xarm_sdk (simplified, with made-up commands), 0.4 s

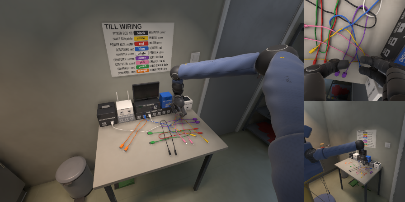R 815 -461 891, 6 -18 -98, 98 18 3, 24, tips 0 -24 159, 15 23 160, -15 23 160. Base. Head -17 32. Camera 143 -34 1500, 81 -24 -54, -29 -96 0
arm.set_servo_cartesian([815.4, -461.4, 890.8, 178.5, 10.9, 99.9])
arm.set_gripper_position(135)
arm.move_thumb(0.0, -24.0, 158.7)
arm.move_index(15.2, 22.8, 159.9)
arm.move_middle(-15.2, 22.7, 159.9)
base.move(0.0, 0.0, 0.0)
head.move(-17.0, 32.1)

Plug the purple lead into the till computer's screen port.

arm.set_servo_cartesian([804.1, -571.1, 893.5, 179.9, 11.9, 83.1])
arm.move_thumb(0.0, -24.6, 158.7)
arm.move_index(15.2, 22.6, 160.3)
arm.move_middle(-15.2, 22.2, 160.5)
